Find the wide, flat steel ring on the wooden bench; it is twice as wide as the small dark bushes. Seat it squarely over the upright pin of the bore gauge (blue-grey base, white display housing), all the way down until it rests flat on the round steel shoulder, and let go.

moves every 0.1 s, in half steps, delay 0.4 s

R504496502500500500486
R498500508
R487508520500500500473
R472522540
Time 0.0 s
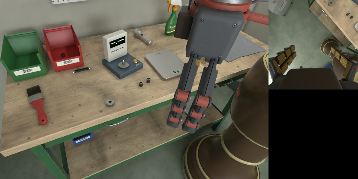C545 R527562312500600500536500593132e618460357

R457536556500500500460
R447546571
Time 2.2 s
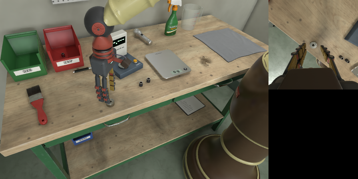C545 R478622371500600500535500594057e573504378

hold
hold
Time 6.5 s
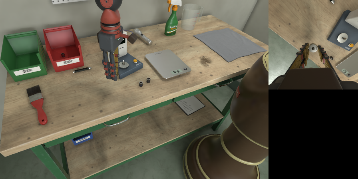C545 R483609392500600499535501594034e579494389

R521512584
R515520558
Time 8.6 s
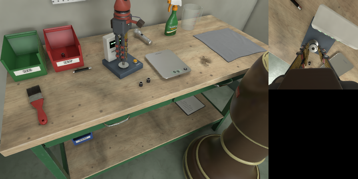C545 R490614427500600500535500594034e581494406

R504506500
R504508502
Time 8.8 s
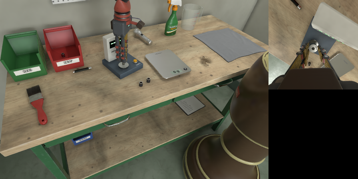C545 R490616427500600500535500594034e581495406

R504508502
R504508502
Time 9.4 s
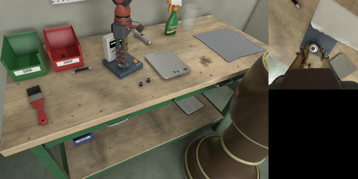C545 R490619427500600500535500594034e580497406

R504506502
R504508502
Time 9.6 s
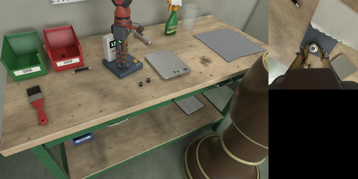C545 R490621427500600500535500594034e580497406

hold
R502496501
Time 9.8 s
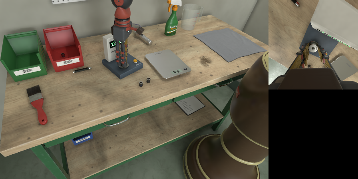C545 R490622427500600500535500594034e580498407

hold
hold
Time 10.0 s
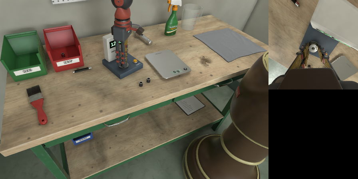C545 R490622427500600500535500594034e579498407

hold
hold
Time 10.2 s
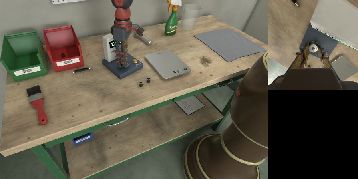C545 R490622427500600500535500594034e579499407

R504498502500500500519
hold
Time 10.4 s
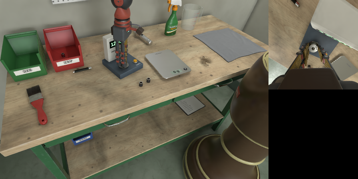C545 R490622427500600500535500594034e579499407

hold
hold
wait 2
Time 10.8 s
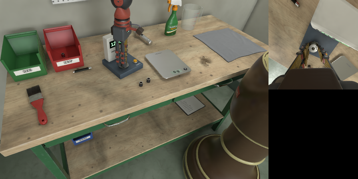C545 R490622427500600500535500594034e579499407

hold
hold
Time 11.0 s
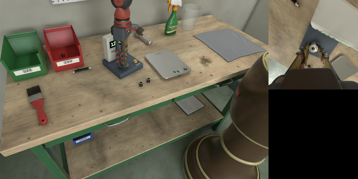C545 R490622427500600500535500594036e579499407

R504490500
R502476501
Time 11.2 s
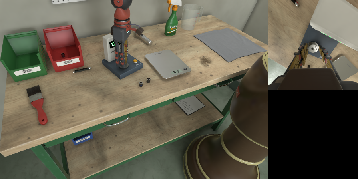C545 R490622427500600500535500593049e579499407

R502456501
R502432501
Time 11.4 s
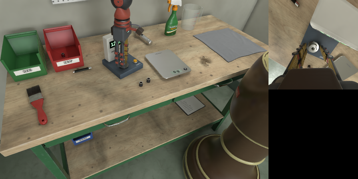C545 R490622427500600500535500593053e579499407

R504414502
R504402502
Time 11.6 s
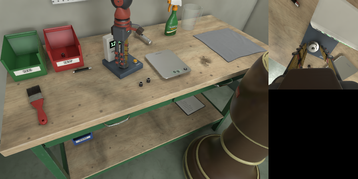C545 R490621427500600500535500594053e579498407

R504406502
R502422501
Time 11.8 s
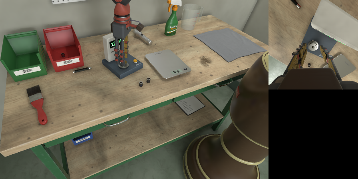C545 R490616427500600500535500594053e580496406

R502444501
R502466501
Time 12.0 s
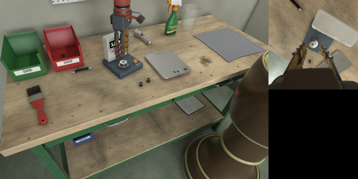C545 R490607427500600500535500594053e583492406

R504480502
hold
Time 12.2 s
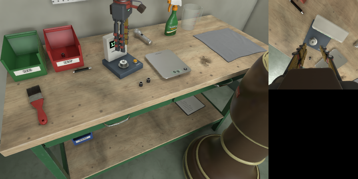C545 R490600427500600500535500594053e585488405

hold
hold
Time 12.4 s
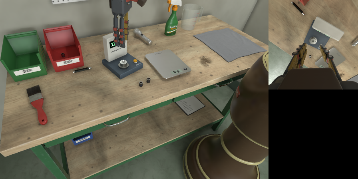C545 R490593427500600500535500594053e587486405

hold
hold
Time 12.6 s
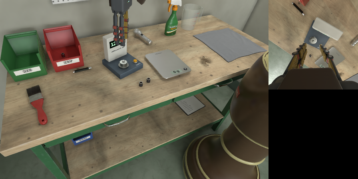C545 R490592427500600500535500594053e587485405

hold
hold
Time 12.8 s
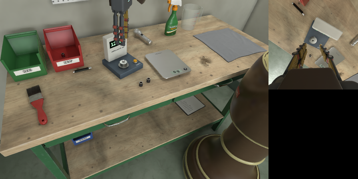C545 R490592427500600500535500594053e587485405

hold
hold
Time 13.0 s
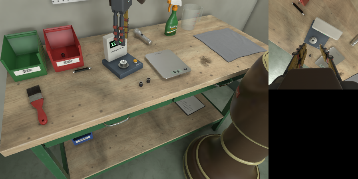C545 R490592427500600500535500594053e587485405

hold
hold
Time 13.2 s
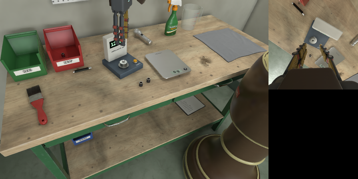C545 R490592427500600500535500594053e587485405

hold
hold
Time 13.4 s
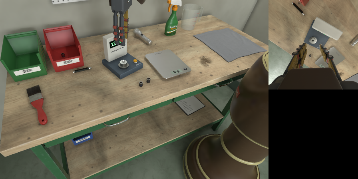C545 R490592427500600500535500594053e587485405

done
